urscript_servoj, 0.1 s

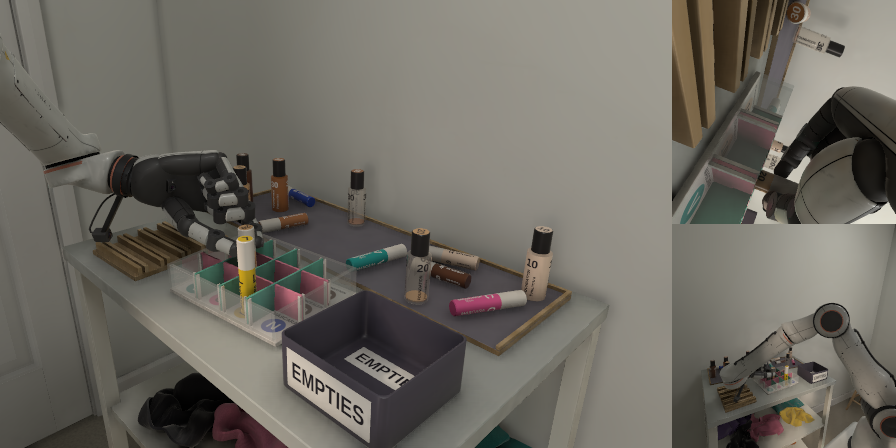R joints -42 30 102 -107 105 22, 579 112 875, -8 -95 -32, 100 -10 3, 7, tips 21 47 176, 22 85 178, 10 64 89, -14 61 79, -31 59 72. Torso joints 348. Base. Camera 115 -455 1200, 71 60 -38, 65 -76 1
servoj([-0.7251, 0.5261, 1.7814, -1.8755, 1.8328, 0.3886])
rq_move(243)
set_thumb([0.021, 0.047, 0.176])
set_index([0.022, 0.085, 0.178])
set_middle([0.010, 0.064, 0.089])
set_ring([-0.014, 0.061, 0.079])
set_little([-0.031, 0.059, 0.072])
set_torso([0.348])
set_base([0.000, 0.000, 0.0000])

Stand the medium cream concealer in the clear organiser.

servoj([-0.7246, 0.5250, 1.7829, -1.8714, 1.8284, 0.3916])
rq_move(255)
set_thumb([0.022, 0.053, 0.174])
set_index([0.023, 0.079, 0.176])
set_little([-0.030, 0.059, 0.072])
set_base([0.000, 0.000, 0.0001])
